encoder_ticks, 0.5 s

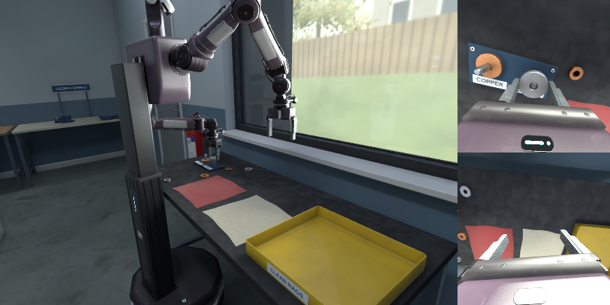R joints -8 121 -29 116 -44 13 115, 326 -480 277, 0 0 -100, 0 -100 0, 110. L joints -5 4 -33 94 -2 -87 35, 363 36 66, 0 0 -100, 0 -100 0, 59. Torso joints 912. Base. Camera -572 -1106 526, 65 70 -28, 72 -69 -5
1956,3425,1724,3364,1545,2201,3361,110,1989,2090,1678,3114,2024,1057,2446,59,912,0,0,2048

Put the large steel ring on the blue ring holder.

1957,3425,1722,3364,1546,2201,3360,110,2001,2085,1672,3031,2028,1126,2446,76,912,0,0,2048
